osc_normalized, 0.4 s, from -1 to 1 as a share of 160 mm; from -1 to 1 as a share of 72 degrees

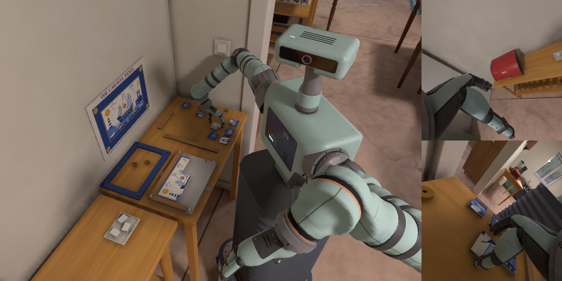R 95 -561 24, -1 0 -100, -69 73 0, 60, tips 13 3 105, 18 76 106, 3 76 105. L 377 413 575, 0 0 -100, -100 0 0, 81, tips 13 10 103, 18 -89 104, 3 -90 105. Base. Camera 511 601 1092, -23 -68 -70, -95 31 0

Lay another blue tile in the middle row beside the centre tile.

[-0.002, 0.002, -0.066, 0.000, 0.000, 0.000, -0.49, 0.000, 0.000, 0.000, 0.000, 0.000, 0.000, 0.000, 0.000, 0.000, 0.000, 0.000, 0.000, 0.000, 0.000, 0.000, -1.00, 0.000, 0.000, 0.000, 0.000, 0.000, 0.000, 0.000, 0.000, 0.000, 0.000, 0.000, 0.000]
